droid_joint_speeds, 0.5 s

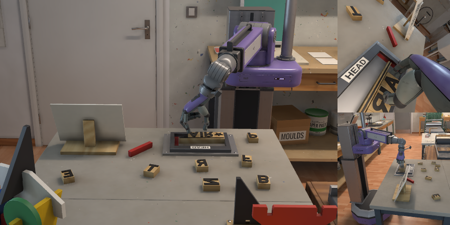R joints 21 84 21 -26 -74 72, 532 -257 60, -1 16 -99, 4 -99 -17, 47, tips 15 16 122, 23 78 122, 6 78 123, -8 32 78, -18 32 70. Torso joints 710. Base. Camera 2043 -266 673, -94 -6 -34, -6 100 0

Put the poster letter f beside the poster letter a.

[-0.53, 0.04, 0.135, -0.26, -0.32, 0.59, 0.50, 0.000, 0.000, 0.000, 0.000, 0.000, 0.000, 0.000, 0.000, 0.000, 0.000, 0.000, 0.000, 0.000, 0.000, 0.000, 0.000, 0.000, 0.000, 0.000]
